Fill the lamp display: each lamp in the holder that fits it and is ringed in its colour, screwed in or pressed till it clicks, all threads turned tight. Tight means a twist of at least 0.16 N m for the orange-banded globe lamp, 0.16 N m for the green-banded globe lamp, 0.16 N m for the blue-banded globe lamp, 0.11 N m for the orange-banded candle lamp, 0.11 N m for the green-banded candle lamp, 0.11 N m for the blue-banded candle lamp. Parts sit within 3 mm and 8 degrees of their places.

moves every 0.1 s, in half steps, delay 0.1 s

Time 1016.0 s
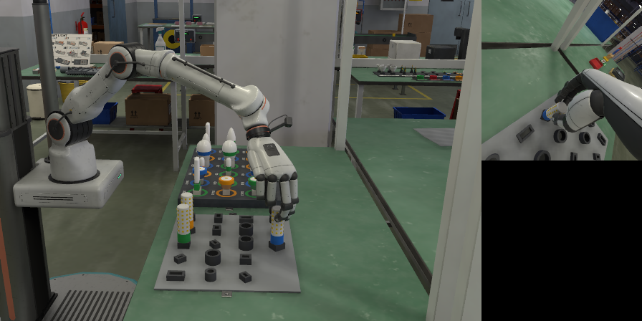C519 R528643554499600500544500410026t521542677i534588679m509590678r486557594l470556584e418557628

Rt500505499i499497499m500499499
Rt501511497i499495498m500498498r500500497l500500498
Rt501514496i499494498m499497498r500500496l501500496
Rt501512497r500500496
R498494500t501514497i498492498m500494498r500500496l501501496
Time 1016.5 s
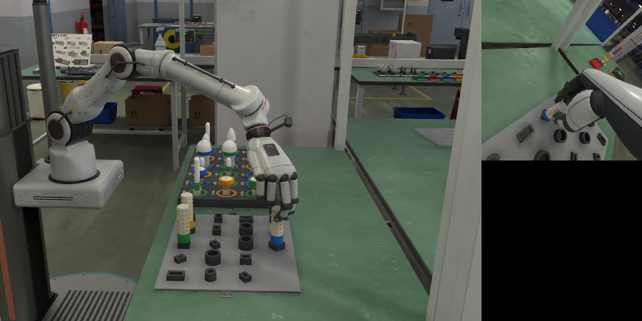C519 R528643554499600500544500410023t521544676i534588678m509589678r486557591l470556581e418557628

R498482500t502517495i498489497m500492497r500500496l501501496
R496462503t502518495m500491497r500500496
R496436513t502519495r500501496l500501497
R493416525500496500500r499501496l500500497
R488416550500492500500t502520494i498488496r499501496l500501497
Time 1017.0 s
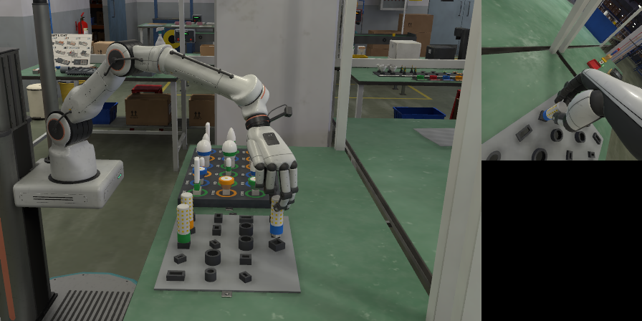C519 R527634556500600500544500410022t521544677i534587679m509588678r487557584l470557576e417555629

R481428573500488502500t502522493i498487496m499490496r499501497l500501498
R478448594500486502500t503524492i497486495r500502498l500501498
R477466600500484500500m500489496r500502498l500501499
R475480604500484500500l500501499
R475486604502484502500r499502499
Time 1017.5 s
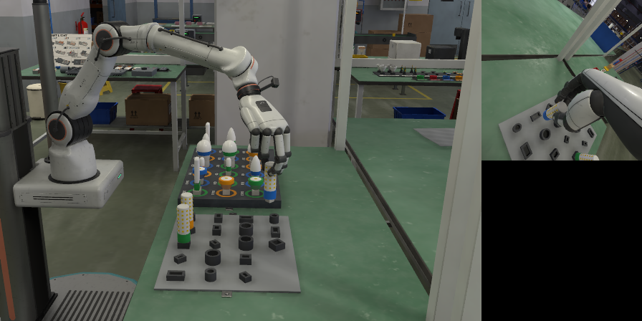C519 R523619577500600498555499416022t521544676i534587678m509588678r486560580l469559572e406542639

R476490608502482502500
R474490606502482502500
R473488604502482502500
R476488606502484502500
R476490606502484502500
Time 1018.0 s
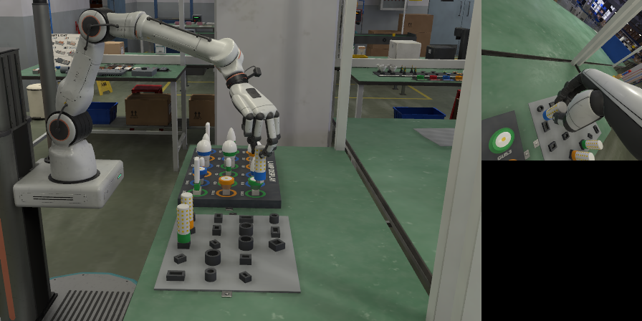C519 R516616606500600498568499426022t521544676i534587678m509588678r485561580l469560572e392533650

R476490606502482502500
R475488604502482502500
R476488606502482502500
R476488606502482500500
R476488606502482500500
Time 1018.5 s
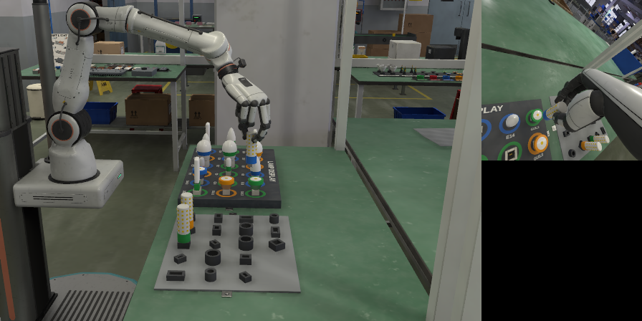C519 R510614634500600498578499438022t521544676i534587678m509588678r485561580l469560572e380529657

R475488604504484501500
R476490606504484501500
R476490606502482502500
R474490606502482502500
R475488604502482502500
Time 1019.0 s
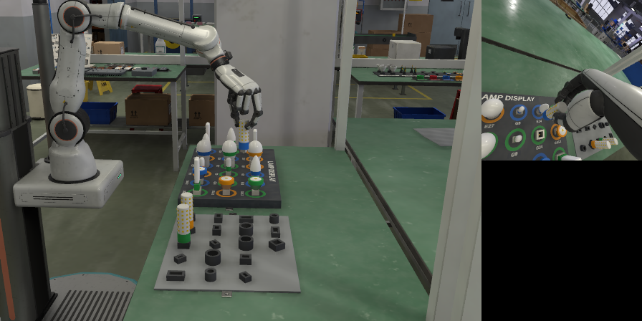C519 R504611663500600498587499451022t521544676i534587678m509588678r485561580l469560572e372527660

R475488604502482502500
R476488608502482502500
R477490604502484502500
R477490604504482499500
R475492604504482499500
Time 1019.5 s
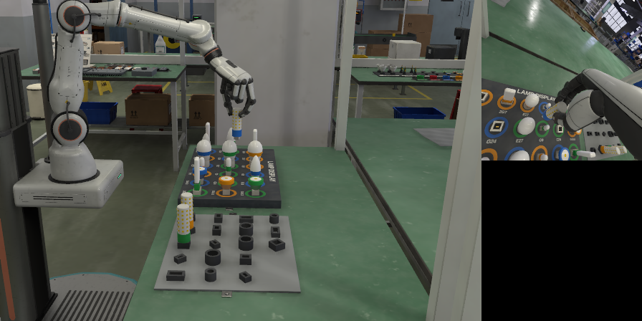C519 R497608691500600498594499465022t521544676i534587678m509588678r485561580l469560572e369527662

R475502604502482502500
R477518602502484502500
R482544589502486502500
R483566573502488500500
R490580546502492500500
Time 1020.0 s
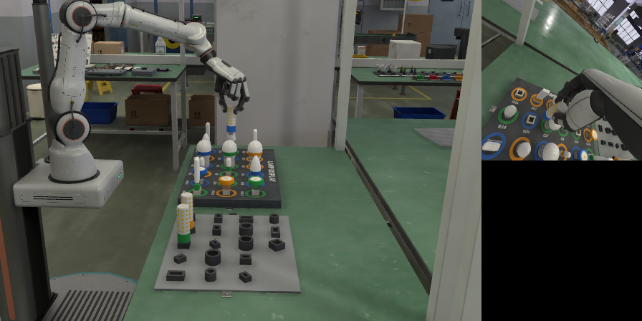C519 R492614718500600498598500480022t521544676i534587678m509588678r485561580l469560572e371528666

R495578521
R497564506504498501500
R498542500
R499520496
hold
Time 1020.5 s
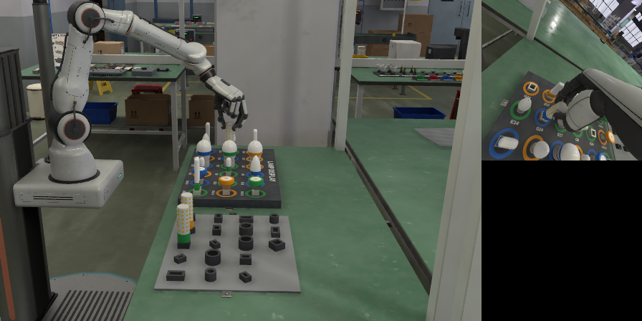C519 R490631723499600499598501483022t521544676i534587678m509588678r485561580l469560572e376529670

R500498498
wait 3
R499498496
R499498494
hold
hold
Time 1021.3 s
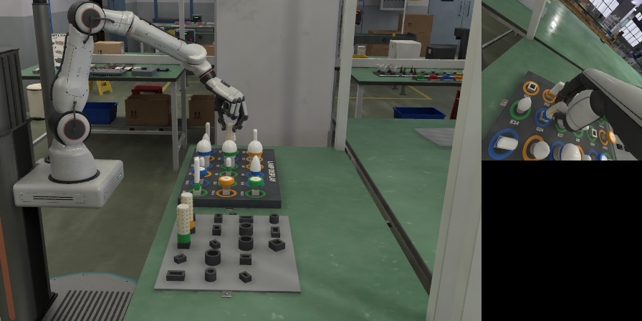C519 R491631722499600499598500483022t521544676i534587678m509588678r485561580l469560572e376529670

hold
R498500498498500498500
R498504500496500497500
R498508500
R498510500
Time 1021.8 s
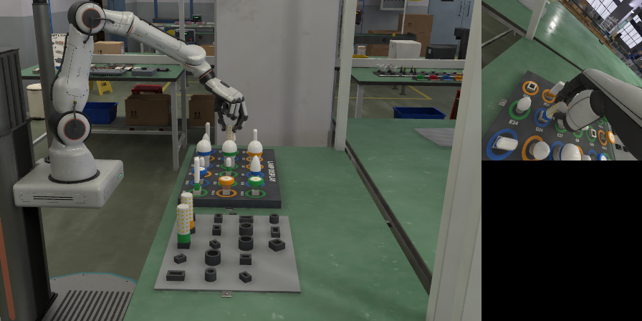C519 R491632722501600497598499483022t521544676i534587678m509588678r485561580l469560572e377529670

R498510498
R497510496
R499510496
R500510498
R498510498
